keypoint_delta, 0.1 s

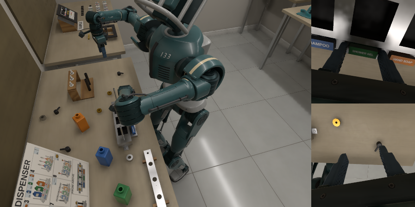R -330 622 975, 0 100 0, -51 0 86, 58. L -156 833 639, 0 100 0, -26 0 97, 58. Base. Camera 1687, -1 74 67, 100 2 0

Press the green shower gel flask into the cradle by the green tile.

R500500500 L500490499499500506503500495 B500500500
